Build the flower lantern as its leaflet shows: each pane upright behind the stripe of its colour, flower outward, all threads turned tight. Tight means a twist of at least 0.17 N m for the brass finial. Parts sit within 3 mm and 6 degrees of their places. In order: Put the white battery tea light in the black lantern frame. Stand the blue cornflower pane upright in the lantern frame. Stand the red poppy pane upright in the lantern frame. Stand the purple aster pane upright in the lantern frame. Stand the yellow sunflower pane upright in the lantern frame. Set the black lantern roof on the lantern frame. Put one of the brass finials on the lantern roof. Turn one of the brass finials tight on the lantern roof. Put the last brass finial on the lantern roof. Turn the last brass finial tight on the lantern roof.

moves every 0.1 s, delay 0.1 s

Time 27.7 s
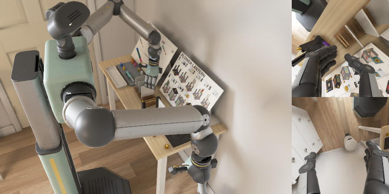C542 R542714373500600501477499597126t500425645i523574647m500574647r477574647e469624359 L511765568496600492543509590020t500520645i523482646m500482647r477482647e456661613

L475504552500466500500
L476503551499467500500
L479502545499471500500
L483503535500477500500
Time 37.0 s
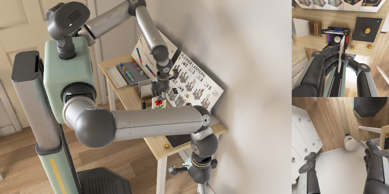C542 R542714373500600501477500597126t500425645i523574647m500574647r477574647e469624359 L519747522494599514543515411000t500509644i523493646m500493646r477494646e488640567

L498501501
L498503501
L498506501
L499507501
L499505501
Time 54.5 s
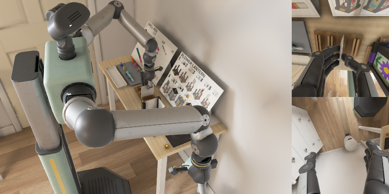C542 R542714373500600501477500597126t500425645i523574647m500574647r477574647e469624359 L504777582496599510537511408000t500510645i523493647m500493647r477493647e459666613

Li500516493m500515493r500516493
hold
hold
L499493500i500516492r500516492
L499485500
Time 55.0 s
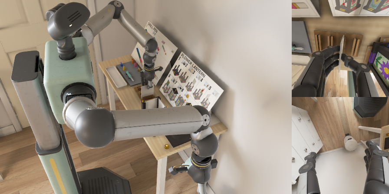C542 R542714373500600501477500597126t500425645i523574647m500574647r477574647e469624359 L504777582496599510537511408000t500509644i523493646m500493646r477493647e459666613

L499476500
L500468500
L499459498500498500500
L499453495500494500500e495477498
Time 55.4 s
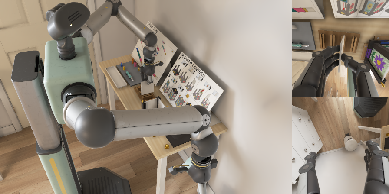C542 R542714373500600501477500597126t500425645i523574647m500574647r477574647e469624359 L504766581496599510537511408000t500509644i523493646m500493646r477493647e456662614

L499453484500486500500e501469492
L499458472499476499500e508463484
L499472460499465499500e516472481
L499484451499457499500e523485480
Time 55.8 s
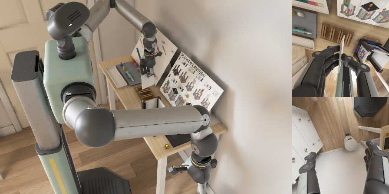C542 R542714373500600501477500597126t500425645i523574647m500574647r477574647e469624359 L504749575495600508555510417000t500509644i523493646m500493646r477493647e455649611

L499492447499453500500
L499493444498450500500
L498493443499449501500
L498493445499450502500e527501476
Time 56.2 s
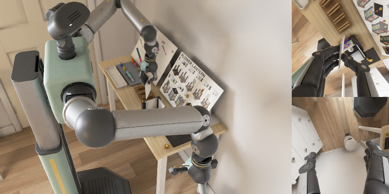C542 R542715373500600501477500597126t500425645i523574647m500574647r477574647e469624359 L504744549492600502598508480000t500509644i523493646m500493646r477493647e465646603

L498494451499456502500e522492475
L498496461500464502500e517492478
L499502477500477501500e512500487
L499508490499489501500e508507495
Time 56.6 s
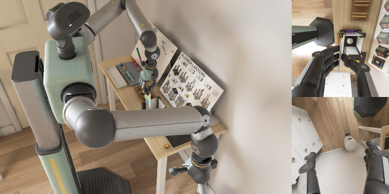C542 R542715373500600501477499597126t500425645i523574647m500574647r477574647e469624359 L503742531490599497594510533000t500509644i523493646m500493646r477493647e475644592

L499508498499496500500e504506499
hold
L499501501
hold
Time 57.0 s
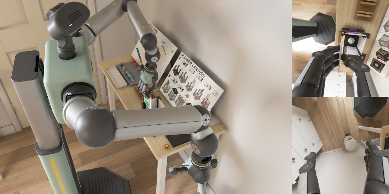C542 R542714373500600501477500597126t500425645i523574647m500574647r477574647e469624359 L503745528490599496589511543000t500509644i523493646m500493646r477493647e477646591

hold
hold
hold
L498504501499500501500
L497507501498500501500
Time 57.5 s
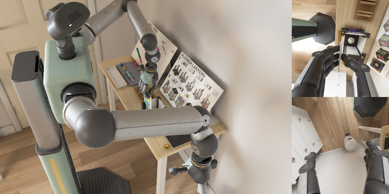C542 R542715373500600501477499597126t500425645i523574647m500574647r477574647e469624359 L503745528490599496590511543000t500509644i523493646m500493646r477493647e477646591

L497505501
L498501501499500500500
hold
hold
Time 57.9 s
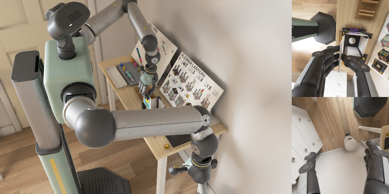C542 R542715373500600501477499597126t500425645i523574647m500574647r477574647e469624359 L503747528489599494589513543000t500509644i523493646m500493646r477493647e477648592

hold
L499501500
L499503500
L499506500
L498508501
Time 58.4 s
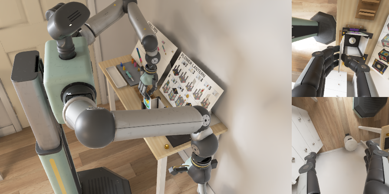C542 R542715373500600501477499597126t500425645i523574647m500574647r477574647e469624359 L503748527489599494589513543000t500509644i523493646m500493646r477493647e477648592

L498505501
hold
hold
L499505500t500474484r500517491
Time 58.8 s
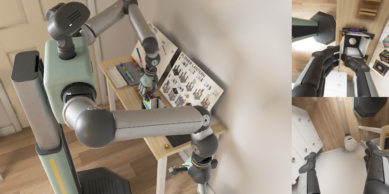C542 R542715373500600501477499597126t500425645i523574647m500574647r477574647e469624359 L503750527489599494589513543000t500509644i523493646m500493646r477493647e478649592

L499513501
L499524501
L499532500
L499538500e510522496
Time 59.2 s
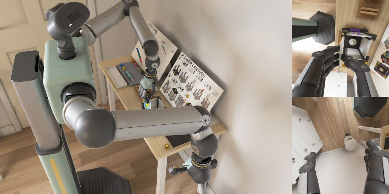C542 R542715373500600501477499597126t500425645i523574647m500574647r477574647e469624359 L503756527489599494589513543000t500509644i523493646m500493646r477494646e479653591

L499537500e509521496
L499529500e507518496
L499519500t500480489i500512494m500511495r500513494e505513496
L499511500t500493497i500504498m500504499r500504498
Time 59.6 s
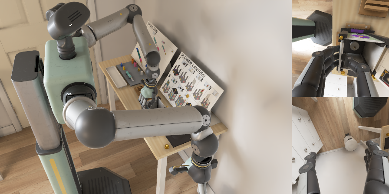C542 R542715373500600501477499597126t500425645i523574647m500574647r477574647e469624359 L503771527488599494589513543000t500509644i523493646m500493646r477494646e483662589

L498507500t500501500i500499500m500499500r500499500
hold
L499500501i500499500m500499500r500499500
L499499501t500500499i500499500m500499500
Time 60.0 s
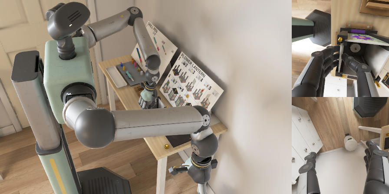C542 R542715373500600501477499597126t500425645i523574647m500574647r477574647e469624359 L503775527489599494589513543001t500511645i523492647m500492647r477492647e484664589

Lt500502500i500497500m500497500r500497500
Lt500507500i500493500m500492500r500492500
Lt500511500i500491500m500491500r500491500
Lt500508500
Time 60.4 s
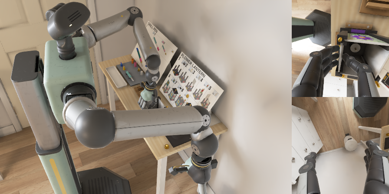C542 R542715373500600501477499597126t500425645i523574647m500574647r477574647e469624359 L503775527489599494589513543010t500515645i523488647m500487647r477487647e484664589

Lt500504500
hold
L499494501t500499500
L499487500t500501500i500499500m500499500r500499500
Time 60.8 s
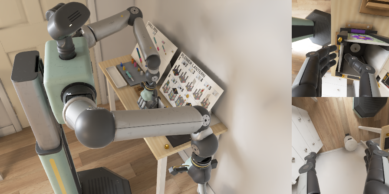C542 R542715373500600501477499597126t500425645i523574647m500574647r477574647e469624359 L503774527489599494589513543021t500520645i523482647m500482647r477482647e484664589

L503481498500498500500t500504500i500496500m500496500r500495500
L510477494501496500500t500507500i500492500m500492500r500492500
L525482487501490499500t500507500
L540490478502483498500r500495500
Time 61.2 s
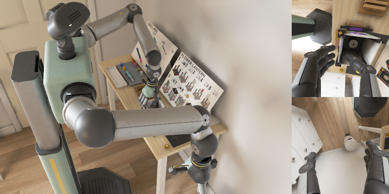C542 R542714373500600501477500597126t500425645i523574647m500574647r477574647e469624359 L506766525489599494587512547029t500524645i523477647m500477647r477477647e483660588

L549496473503479498500
L552496471503478498500i500499500m500499500e523503458
L552499471502478498500e521505456
L549503472502478497500
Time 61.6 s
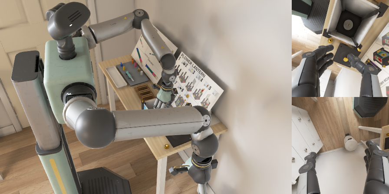C542 R542715373500600501477500597126t500425645i523574647m500574647r477574647e469624359 L528764513494600495569508572036t500528645i523474647m500474647r477474647e492661574

L540515477501482497500
L531528483501486498500
L518538491501492498500
L508541496500497498500
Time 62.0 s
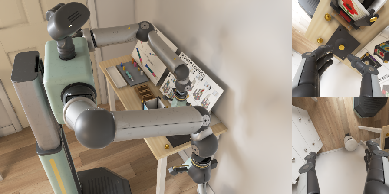C542 R542715373501600501477500597126t500425645i523574647m500574647r477574647e469624359 L543771504496600496550505586036t500528645i523474647m500474647r477473647e499668556

L501535500
L499522501
L498511501500500499500
L498505501
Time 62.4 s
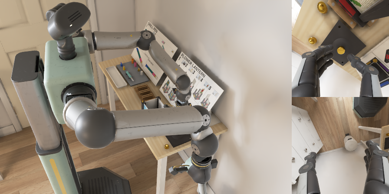C542 R542714373500600501477500597126t500425645i523574647m500574647r477574647e469624359 L546786503498600496548505588036t500528645i523474647m500474647r477473647e500678552

L499501501
hold
hold
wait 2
L499503501
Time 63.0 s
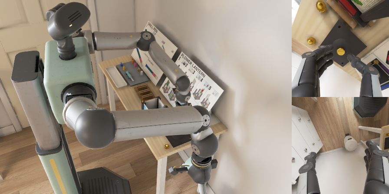C542 R542715373500600501477499597126t500425645i523574647m500574647r477574647e469624359 L546787503498600496548504588036t500528645i523474647m500474647r477473647e500679552

L499507501
L498513501
L498516501t500498500i500502500m500502500r500503500
L499514501500499500500r500502500
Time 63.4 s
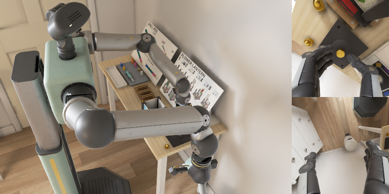C542 R542715373500600501477499597126t500425645i523574647m500574647r477574647e469624359 L546791503498600496548504588036t500528645i523474647m500474647r477474647e499681551

L499509501t500492498i500505499m500505499r500505499
L498505501500500500500t500499500i500501500m500501500r500501500
Lt500494499i500504499m500504499r500504499
L499499500t500502501i500499500m500499500r500499500
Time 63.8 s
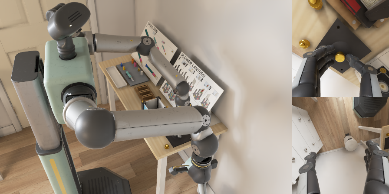C542 R542715373500600501477499597126t500425645i523574647m500574647r477574647e469624359 L546795504498600496547504588028t500523644i523478646m500478646r477478646e499685549

Lt500500501i500501500m500501500r500501500
Lt500498501i500504501m500504501r500504501
Lt500496500i500504500r500504500
Lt500495500i500505500m500505500r500505500
Lt500498499i500501499m500501499r500501499
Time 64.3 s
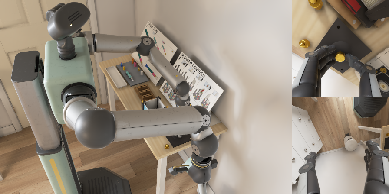C542 R542715373500600501477499597126t500425645i523574647m500574647r477574647e469624359 L546795503498600496547504588025t500522645i523480647m500480647r477480647e499685549

Lt500490496i500504498m500505497r500505498
Lt500483492i500508497m500510496r500508497
Lt500479491i500510497m500513496r500510497
Lt500482492
Li500505498m500518494r500506498
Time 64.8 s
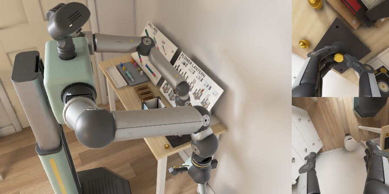C542 R542715373500600501477499597126t500425645i523574647m500574647r477574647e469624359 L546795504498600496547504588020t500515643i523490644m500478647r477490644e499685549

Lt500486494i500503499r500503499
Lt500488495i500501500m500518494r500501500
Lt500489496i500499501m500516496r500499501
L499498501t500491497i500498501m500515496r500498501
L499493501t500492497i500498501m500514496r500498501
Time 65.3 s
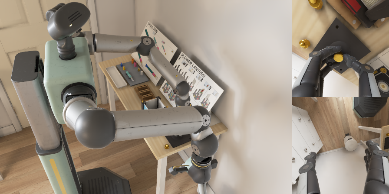C542 R542715373500600501477499597126t500425645i523574647m500574647r477574647e469624359 L546795503498600496547505588020t500515643i523493643m500478647r477493643e499685549

L498485501t500493498i500498501m500513497r500498501e502490500
L498473501t500494498i500498501m500512497r500498501e502481503
L499463501t500495498i500498501r500498501e501476505
L499455501t500495499i500498501m500511497r500498501e499473507
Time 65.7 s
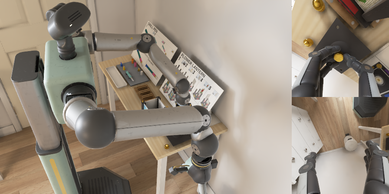C542 R542715373500600501477499597126t500425645i523574647m500574647r477574647e469624359 L546789504498600496548504588021t500516644i523491644m500478647r477491644e500680551

L498453501t500497499i500498501r500498501e499471507
L496452503i500498501m500510497r500498501
L493453506t500497499i500498501m500509498r500498501
L483460514t500498500i500498501m500508498r500498501
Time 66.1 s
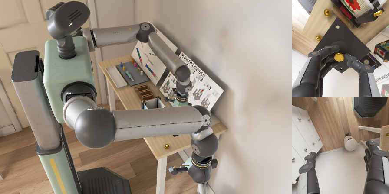C542 R542714373501600501477500597126t500425645i523574647m500574647r477574647e469623359 L546769504498600496547504588021t500517645i523488645m500479647r477489645e499667556

L474465523
L465477532i500498500r500498500
L459488537t500498499i500498500m500506498e479490544
L457495538r500498500e476493544
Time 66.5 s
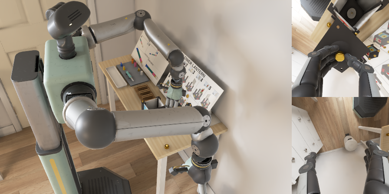C542 R542715373500600501477499597126t500425645i523574647m500574647r477574647e469623359 L536755513499600496547504588022t500519646i523487646m500480647r477487646e493658570

L458498537t500498499e475496540
L462500533t500496498m500506498
L468502527t500494498i500501500m500507498r500501500
L480505517t500492498i500502500m500508498r500502500
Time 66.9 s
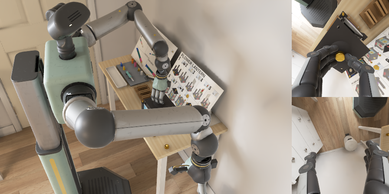C542 R542714373500600501477499597126t500425645i523574647m500574647r477574647e469624359 L520754527498600496547504588022t500520645i523485646m500480647r477485646e482656589

L492509507t500492497i500503499r500503499
L498507502m500509497
L499503500t500494498i500501500m500508498r500501500
Lt500496499i500499501
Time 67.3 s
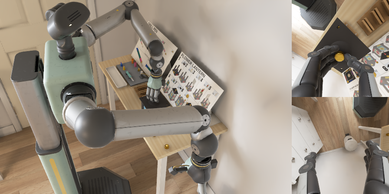C542 R542715373500600501477499597126t500425645i523574647m500574647r477574647e469624359 L514757533498600496547504588021t500518645i523488645m500480648r477488645e479658594

Lm500508498r500499501
L498499501t500497499m500507498
Lt500498499i500499500r500498500
hold
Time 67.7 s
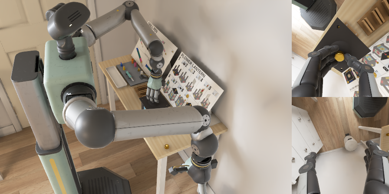C542 R542714373500600501477499597126t500425645i523574647m500574647r477574647e469624359 L514758533498600496547504588021t500518645i523487646m500480648r477487646e479658594

Li500498500m500506498
Li500499500
Lt500496499m500507498
L499500501t500493498i500502500m500508498r500502500
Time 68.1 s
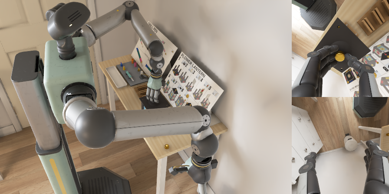C542 R542715373500600501477499597126t500425645i523574647m500574647r477574647e469624359 L514758533498600496547504588022t500520645i523485646m500480648r477486646e479658594

L500502501
L500504501
L500506501t500495499m500507498
L499507501t500497499i500499500r500499500
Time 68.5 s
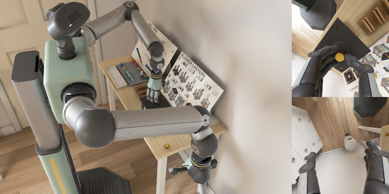C542 R542715373500600501477499597126t500425645i523574647m500574647r477574647e469624359 L514759533498600496547505588021t500518645i523487646m500480648r477487646e479659593

L499508501t500498499m500506498
L499508501i500498500r500498500
L499505501t500498499
hold
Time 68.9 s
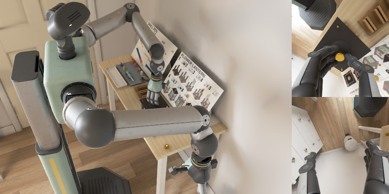C542 R542715373500600501477499597126t500425645i523574647m500574647r477574647e469624359 L514763533498600496547505588022t500519645i523486646m500480648r477486646e480662593

Lt500496499m500507498
Lt500494498i500501500m500508498r500501500
Lt500495499m500506498
Lt500499500m500502500
L498500500t500501500i500499500m500499500r500499500
Li500498500r500498500
Lt500502500m500499500
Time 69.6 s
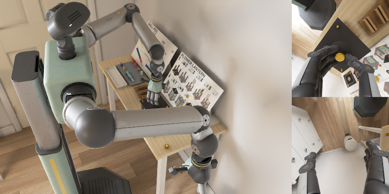C542 R542715373500600501477499597126t500425645i523574647m500574647r477574647e469624359 L514763533498600496547504588023t500520645i523486646m500479648r477486646e480662593

Li500498500m500499500r500498500
Lt500504500i500496500m500497500r500496500
L499499501t500506499i500492500m500495499r500492500
Lt500505499m500496499
Lm500498499r500494500
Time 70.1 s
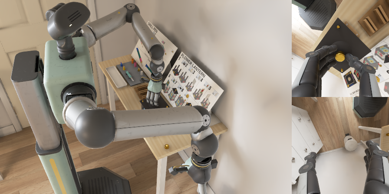C542 R542715373500600501477499597126t500425645i523574647m500574647r477574647e469624359 L514763533498600496547505588029t500524645i523481646m500477648r477482646e480662593

Lt500501500r500497501
hold
hold
Li500499500
Lm500501500
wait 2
L499493501
L499486498m500499500r500499500
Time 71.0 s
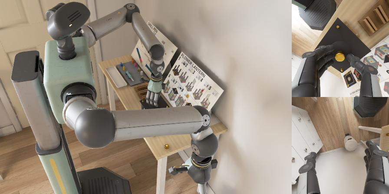C542 R542715373500600501477499597126t500425645i523574647m500574647r477574647e469624359 L514763533498600496547504588033t500526645i523476646m500476647r477476647e480662593

L498485486501503500500
L497490471502506501500
L498500456503509502500e528496459
L498510447503511503500e532502448
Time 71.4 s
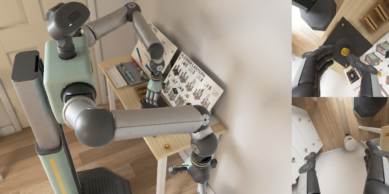C542 R542714373500600501477500597126t500425645i523574647m500574647r477574647e469624359 L514758529498600497550504586034t500526645i523476646m500475647r477475647e483659588

L498522451503510503500
L498532462502508502500
L498540477500505501500
L498543490500503500500
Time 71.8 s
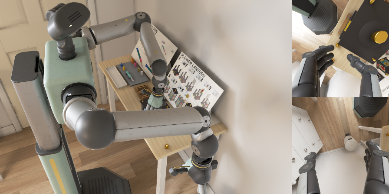C542 R542715372500600501477499597126t500425645i523574647m500574647r477574647e469624359 L513767506493600503563502578034t500526645i523476646m500475647r477475647e495664567

L498544497
L498542499
L499531500e501520494
L499519500e500509496
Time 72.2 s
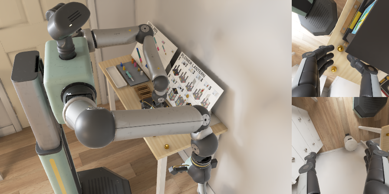C542 R542714373501600501477500597126t500425645i523574647m500574647r477574647e469624359 L513786504492600503565502576034t500526645i523476646m500475647r477475647e498676561

L499508501
L499503501
hold
L499500501
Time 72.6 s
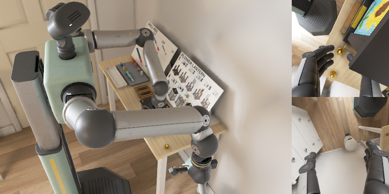C542 R542715373500600501477499597126t500425645i523574647m500574647r477574647e469624359 L513791503493600503565502576034t500526645i523476646m500475647r477475647e498679559

hold
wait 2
L498503501
L498507501
L499512501499500500500
